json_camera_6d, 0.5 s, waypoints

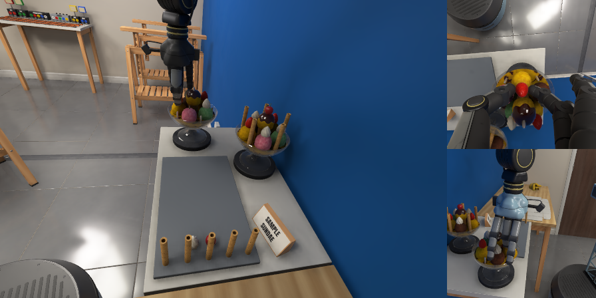R -153 -181 688, -12 79 60, -6 -61 79, 24, tips 0 -24 176, 30 102 173, 0 23 178, -30 102 172. Camera 462, 12 -80 -59
{"arm": {"position": [-0.153, -0.181, 0.688], "rotation": [-0.991, -0.056, -0.118, -0.061, -0.606, 0.793], "gripper": 0.024, "thumb": [0.000, -0.024, 0.176], "index": [0.030, 0.102, 0.173], "middle": [0.000, 0.023, 0.178], "ring": [-0.030, 0.102, 0.172]}}

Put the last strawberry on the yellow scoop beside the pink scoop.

{"arm": {"position": [-0.149, -0.195, 0.676], "rotation": [-0.991, -0.056, -0.118, -0.061, -0.606, 0.793], "gripper": 0.035, "thumb": [0.000, -0.032, 0.176], "index": [0.030, 0.110, 0.169], "middle": [0.000, 0.030, 0.178], "ring": [-0.030, 0.109, 0.168]}}
